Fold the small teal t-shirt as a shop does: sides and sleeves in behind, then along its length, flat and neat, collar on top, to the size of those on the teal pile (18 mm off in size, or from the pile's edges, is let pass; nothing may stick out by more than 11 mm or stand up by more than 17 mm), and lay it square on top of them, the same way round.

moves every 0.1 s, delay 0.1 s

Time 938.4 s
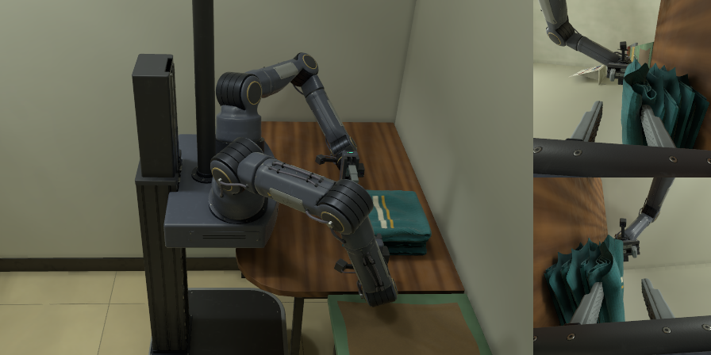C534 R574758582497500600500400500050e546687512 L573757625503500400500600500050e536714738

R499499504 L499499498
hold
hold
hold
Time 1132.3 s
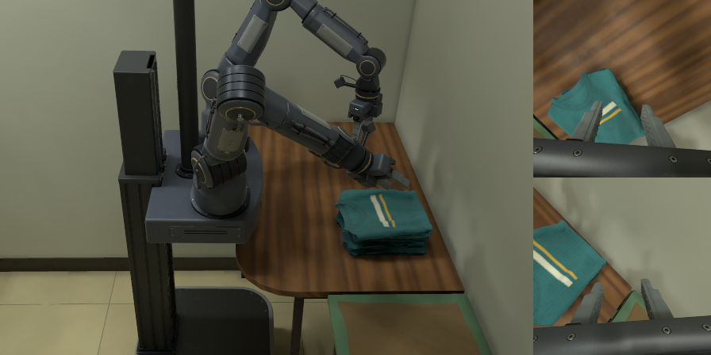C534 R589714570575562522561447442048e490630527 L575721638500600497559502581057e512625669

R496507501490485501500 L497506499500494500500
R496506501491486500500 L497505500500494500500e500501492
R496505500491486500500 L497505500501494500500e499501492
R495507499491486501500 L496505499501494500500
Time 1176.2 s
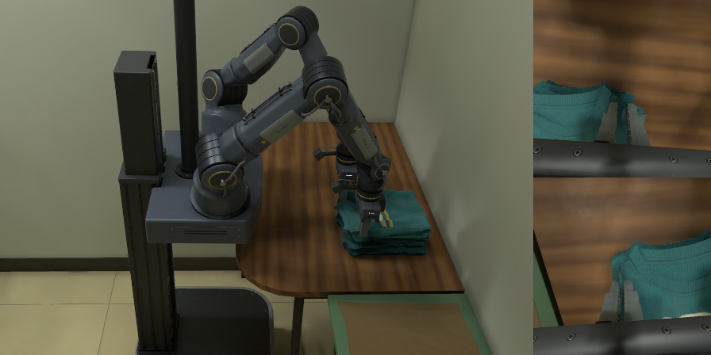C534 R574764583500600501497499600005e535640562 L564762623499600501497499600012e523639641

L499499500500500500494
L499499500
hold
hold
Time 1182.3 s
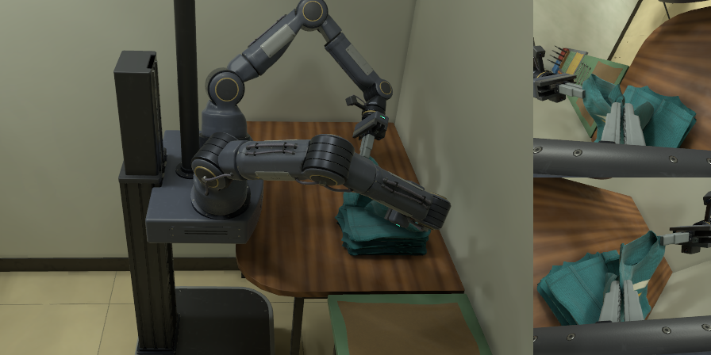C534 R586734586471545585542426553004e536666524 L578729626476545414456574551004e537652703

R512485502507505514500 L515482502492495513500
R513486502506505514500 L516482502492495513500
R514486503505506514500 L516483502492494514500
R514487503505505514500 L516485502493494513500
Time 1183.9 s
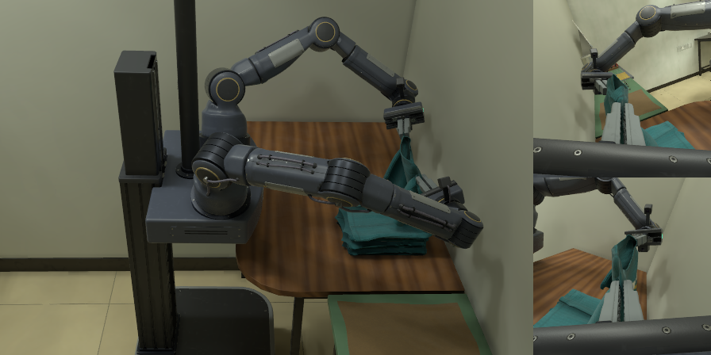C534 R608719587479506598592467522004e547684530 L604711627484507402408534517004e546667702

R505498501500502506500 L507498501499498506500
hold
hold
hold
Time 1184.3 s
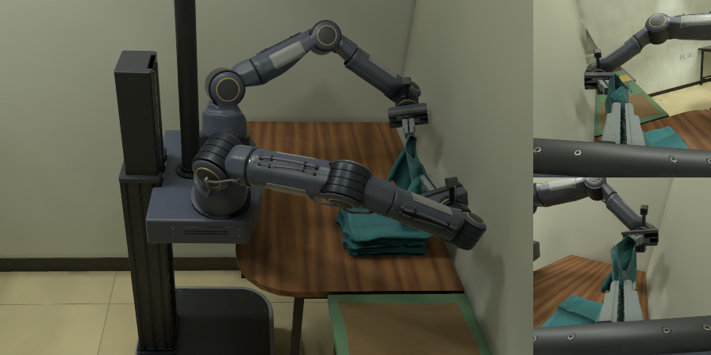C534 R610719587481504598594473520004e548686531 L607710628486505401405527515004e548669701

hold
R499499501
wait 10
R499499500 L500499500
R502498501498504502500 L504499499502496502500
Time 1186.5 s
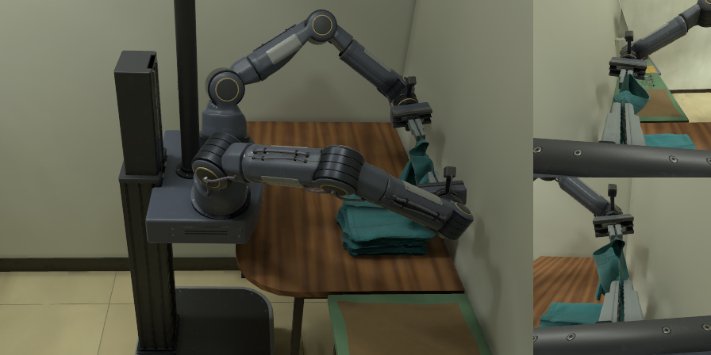C534 R616718590506514599599486496004e543674528 L614710624511514402401513491004e544661701

R502499506496506502500 L504499494504494503500
R502500507495504501500 L503500493504495502500
R502501507495504501500 L502501493504495502500
R501501509495504501500 L502501492504496502500
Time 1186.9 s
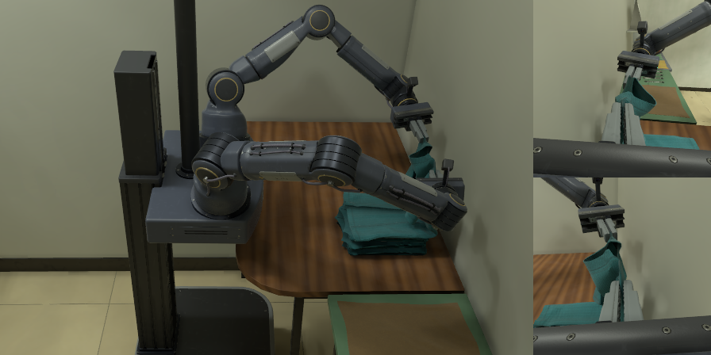C534 R617718592513521597599489489004e541669528 L616710621519520404402510483004e542657699

R501501509495504502500 L502501492504496502500
R500502510495504502500 L502501491505496502500
R500502510495504501500 L501501491505495501500
R499502511495504501500 L501502491504495501500
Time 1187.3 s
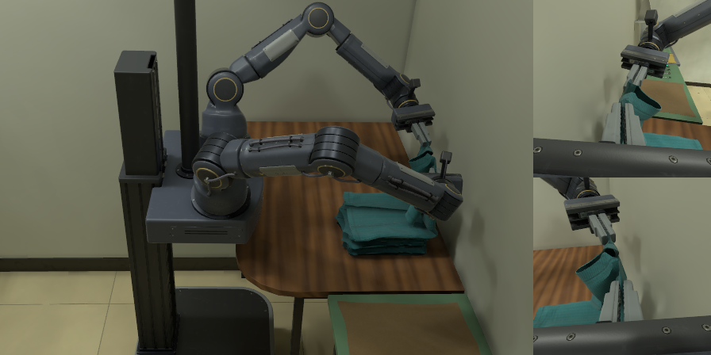C534 R618719596518528594598491484004e540664530 L617711617523527407403509478004e541654696

R499502510495504501500 L500502492503496502500
R499501507 L500501495502498502500
R499500503499501500500
hold
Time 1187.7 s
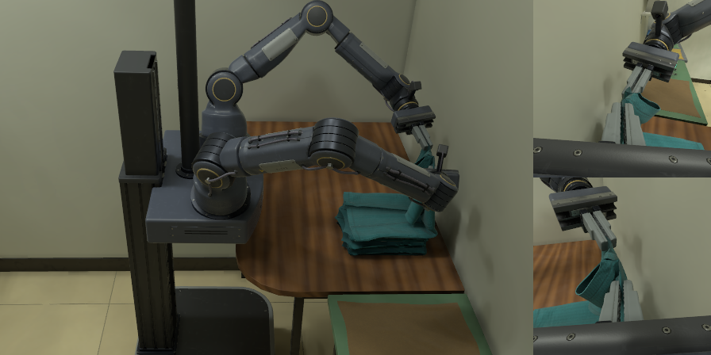C534 R619720599522533592598491480004e539661532 L617712614527531409404508474004e540652693

hold
L498499500
hold
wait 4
R496500499500496499500 L495501498502504499500
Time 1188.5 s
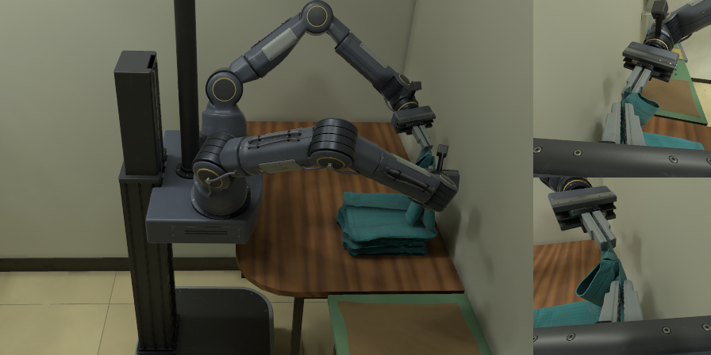C534 R619720599522533592598491480004e539661532 L617712614527531409404508474004e540652693

R493501499499493498500 L490502497504509498500
R492501498499491498500 L488503496505511497500
R491500499499491497500 L488503496504511497500
R491500499499491497500 L488503496504511497500
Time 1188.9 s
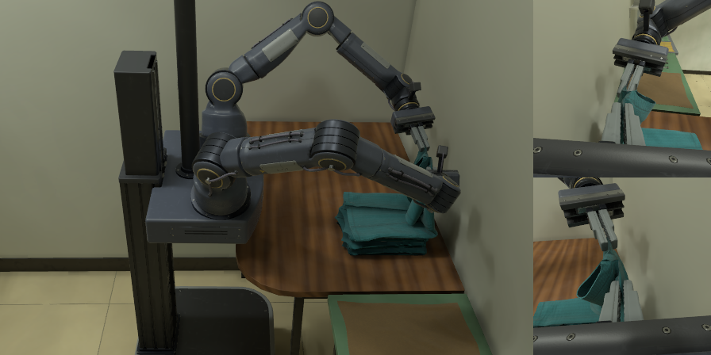C534 R617721599515533593599489488004e540662533 L614713613519535408402511485004e541652691

R491501499498490497500 L487503496504511497500
R491501499498490497500 L487502496505511497500
R492501499499491497500 L488503496505511498500
R492500499499491498500 L488503496505512498500
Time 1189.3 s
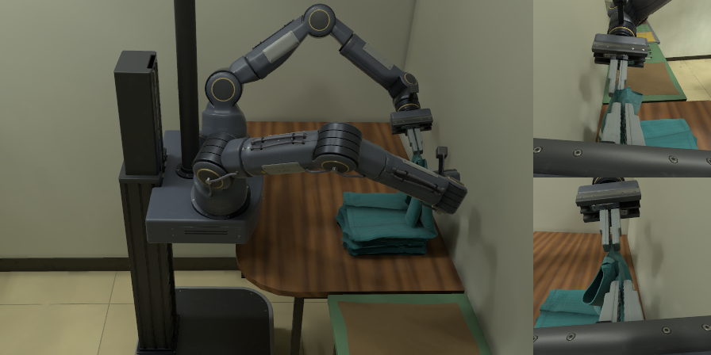C534 R614721598503535594599485502004e542664534 L610715611506540408401516501004e542652689

R491500499499490498500 L488503496504511497500
R491500499499490497500 L487503496504511497500
R492501499499491497500 L487502496504511497500
R491501499499491497500 L487502496505512497500
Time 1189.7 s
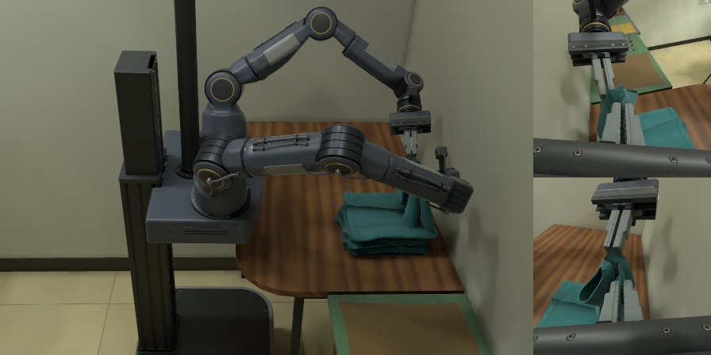C534 R611722598492536593597481516004e544667535 L605716610493545411403520517004e543653685

R492500499499491497500 L489502496505511498500
R494500499499494498500 L492502498503507499500
R497499500
hold
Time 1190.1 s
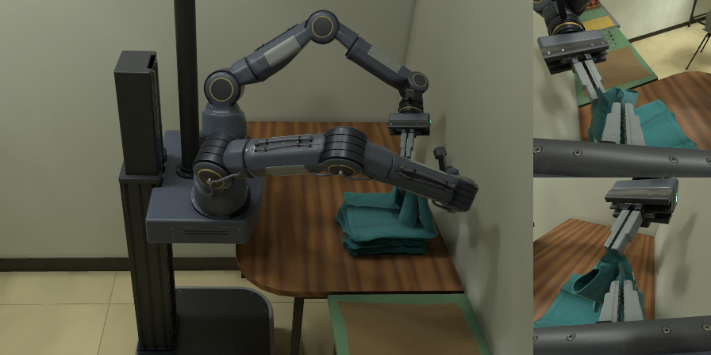C534 R608722597483538591594478527004e546668537 L601717608482551416408521532004e544654682

hold
L499499500
hold
hold
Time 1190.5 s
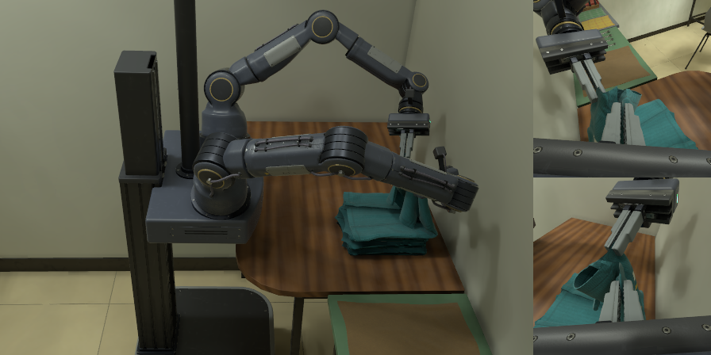C534 R608722597483538591594478527004e546668537 L601717608482551416408521532004e544654682

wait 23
R496499499501498498500 L495500503499501498500
R493500497502497497500 L491500506498502496500e497496504
R491500497502497496500 L489500507497503495500
R491500497502497496500 L488501507497503495500
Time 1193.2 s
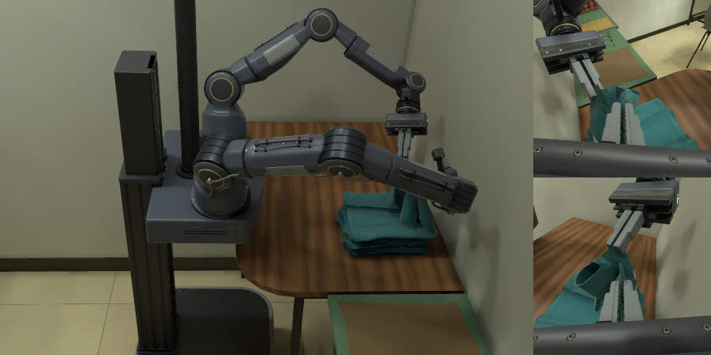C534 R606723596482537591592475529004e546668536 L599718610483550415409525533004e543653683

R492500496502497496500 L489502507497503495500
R492501496502497496500 L490502507497503495500
R491501496502496496500 L489502507497503495500
R490501497502496496500 L489502507497503495500
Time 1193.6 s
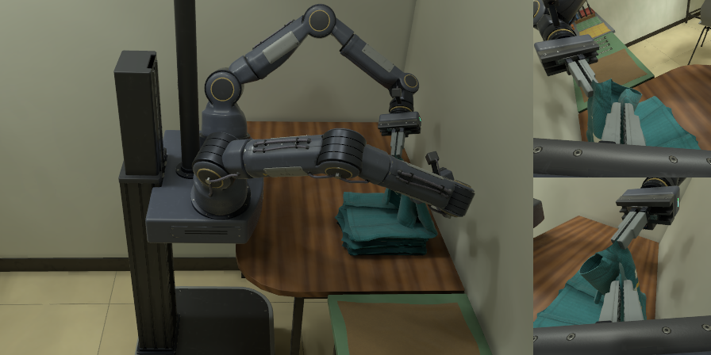C534 R603723595480536591589469532004e544668534 L595719612482547414412533536004e542652687

R491501497502497496500 L489502507497503495500
R491501496502497495500 L489502507497503495500
R490502495502496495500 L489503507497503495500
R490502495501496495500 L489503507498504495500
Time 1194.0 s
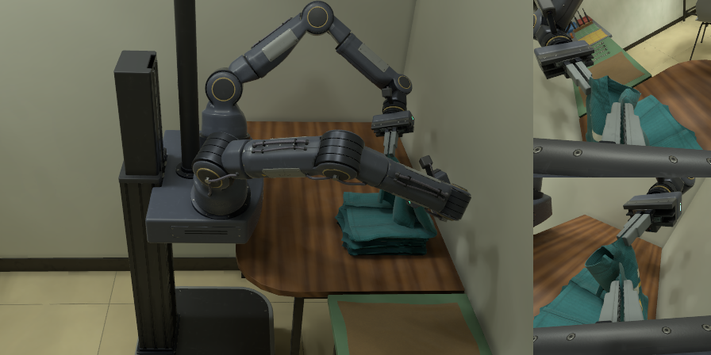C534 R600724593478535591585462536004e543668532 L591720615482544412416540537004e540651691

R490503496501496494500 L489504508498504494500
R490503495501496494500 L488504508498504494500
R489504495501496494500 L488505508498505495500
R489505495501496494500 L489505508498505495500
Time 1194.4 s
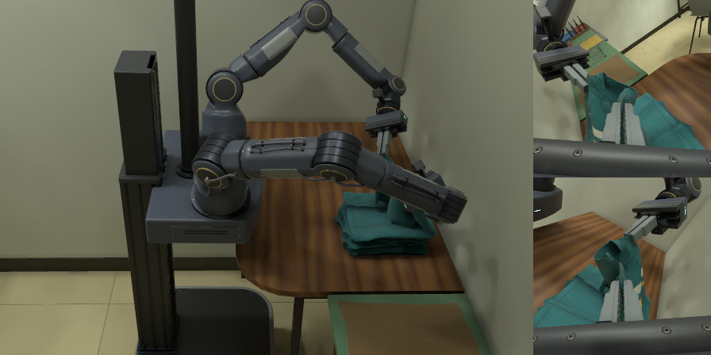C534 R596725591475536590580455540004e542667530 L587722618481543412422548540004e539651695

R489506496501496494500 L489506508498504494500
R489506496501496494500 L488506507499504494500
R490506496501496494500 L489506507499504495500
R490506496501496494500 L489507506499504495500
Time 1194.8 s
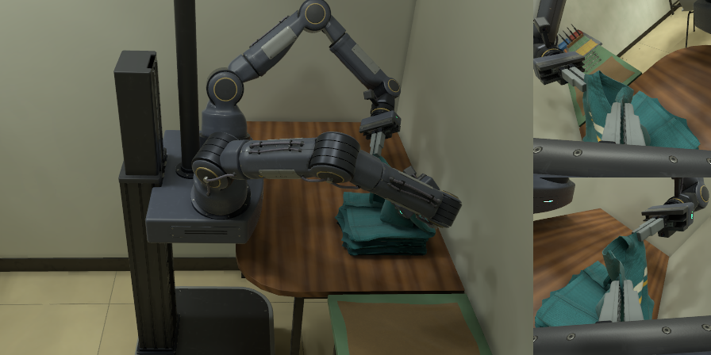C534 R592728589474537589573448543004e540667528 L583725622479542412429555544004e538651698

R490506497500496493500 L490508505499504494500
R490506498500497493500 L489508504499504493500
R490507498500497493500 L489508504500503493500
R491507498500497493500 L490508503500502493500
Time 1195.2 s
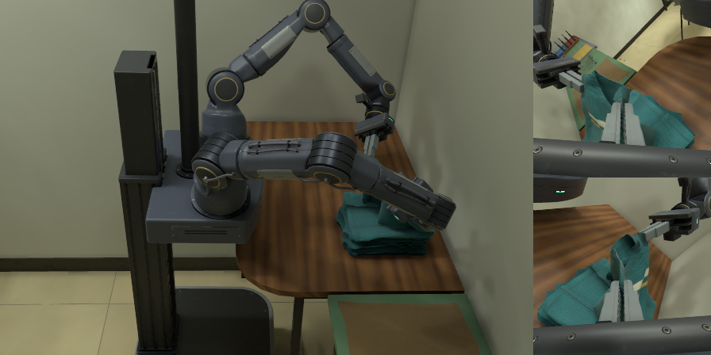C534 R588731588473539588566441547004e538666526 L579728624478543412436562546004e538652700

R494504499 L494505502
R497502500500499498500 L496501501500501498500
L499499501
hold
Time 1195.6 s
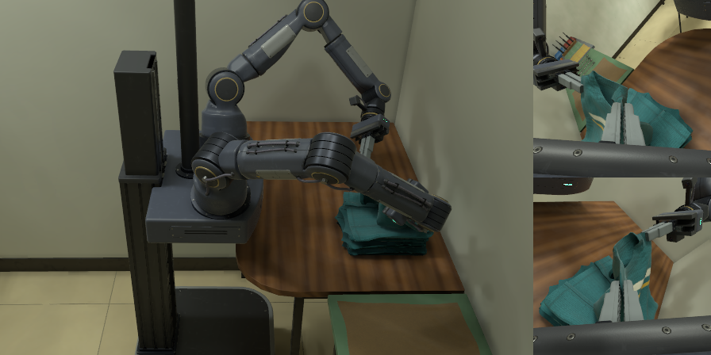C534 R586733588473541587561438548004e537666525 L577730624478544413440565547004e537652702

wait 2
L499500500
L500500499
hold
L499499500
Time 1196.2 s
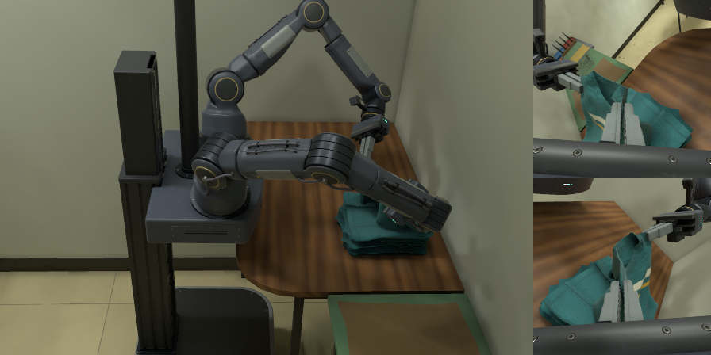C534 R586733588473541587561438548004e537666525 L577730624478544413440565547004e537652701

hold
hold
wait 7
R504493500503502504500 L505492499499499504500
R510487500506505509500 L511486498498498509500
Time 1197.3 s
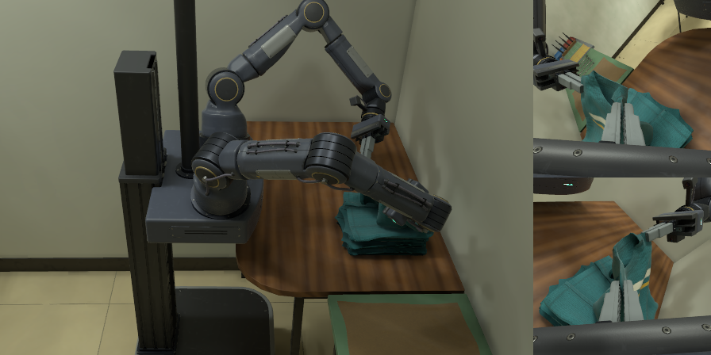C534 R586733588473541587561438548004e537666525 L577730624478544413440565547004e537652701

R514486499507506511500 L514484497498497511500
R513487499506506510500 L514485496498496510500
R511488500505505509500 L514486496498495509500
R511488500505505509500 L514487496498494508500
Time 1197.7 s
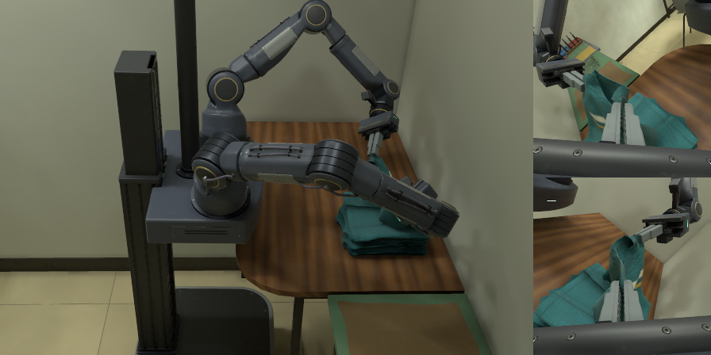C534 R591728587475529592573443538004e539670525 L583725623476539411430557543004e539653699

R511491500504505508500 L513489496498494507500
R510492499504505508500 L513490496498493507500
R509493500503505507500 L513491495498492507500
R508493500503505507500 L513492495498491507500
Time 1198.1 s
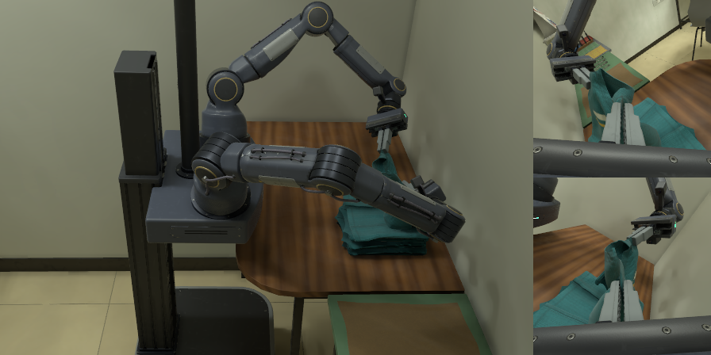C534 R596724587478521595581450529004e541673525 L589720621480535408421549536004e540654698

R507494500503505506500 L513493495499491506500
R507494500502505505500 L513493495499490506500
R507495500502505505500 L514493495498489505500
R506495500502505504500 L513494495498489505500
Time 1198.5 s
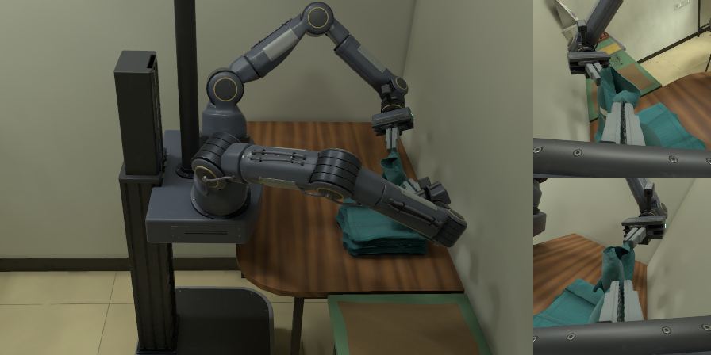C534 R600722586483515598587457521004e541675525 L595717618489532406412541524004e541654697

R505497500501504503500 L511496494499489504500
R504496501501502503500 L510497493500489503500
L509498492501489501500
R500498500500500501500 L508499492501489500500
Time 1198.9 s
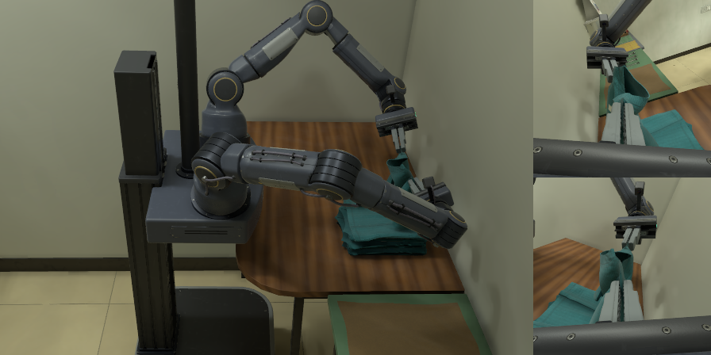C534 R603721586488512599591461516004e541675524 L600716615502530405407536509004e540652697

R500499500500500501500 L507500491502489500500
R501499500 L508501491502489500500
R500499501 L506501491502491500500
L503501492503493500500
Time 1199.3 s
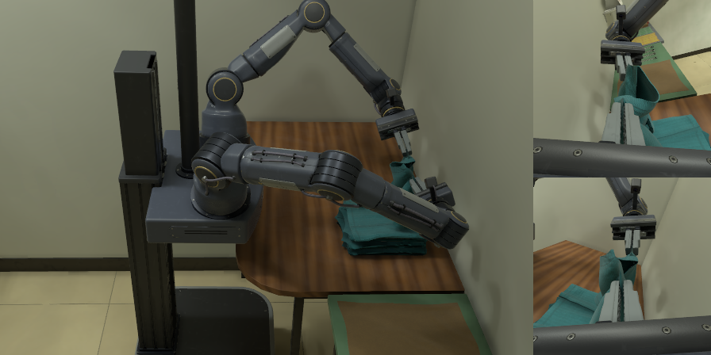C534 R603721586487511599591462516004e542676525 L604716611517533407407536496004e538650696

L499502494503497498500
L495504495504500497500
R499499501500500501500 L492506494505502497500
L489506493506503496500
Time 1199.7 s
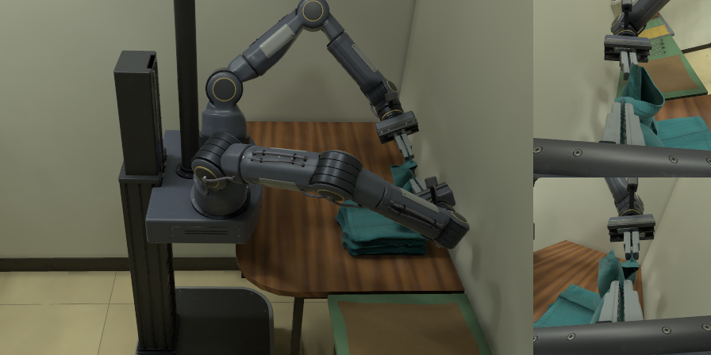C534 R603721586487511599591462516004e542676525 L604717608522536409408538492004e537649694

R499499500 L488507493506504496500
L488507494505504496500
R499499501 L488507496505505496500
R499499502500501500500 L487507498504506495500
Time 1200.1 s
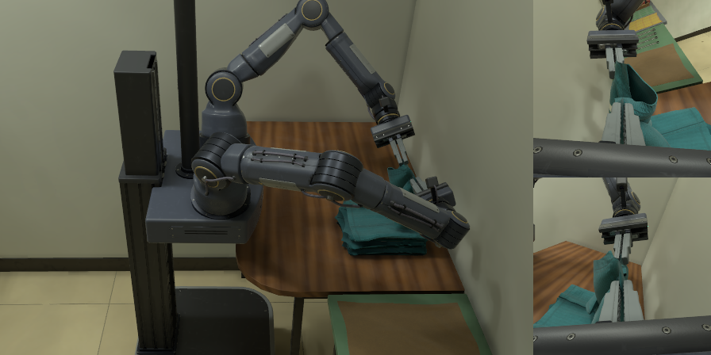C534 R604720586487511599592463516004e542676525 L600720605520542411410543500004e537647692

R499499503499501500500 L486507500504507495500
L485507501503507495500
R499499503499501500500 L485506502503507495500
R499499503499502500500 L486506503503507496500
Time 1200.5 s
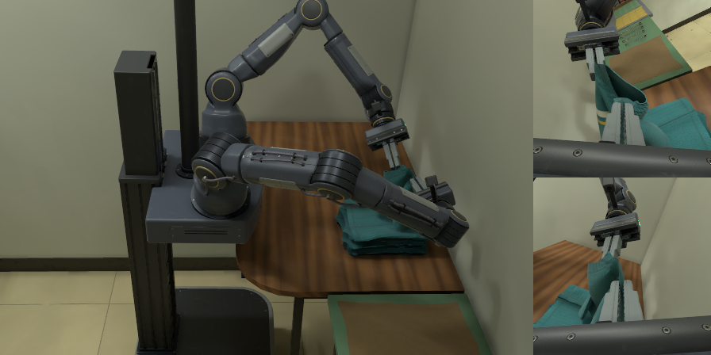C534 R604720586488512599592463515004e542675525 L594724605515546412414549511004e537647692

R499499503 L491503502502505497500
L496500501500502499500
hold
hold
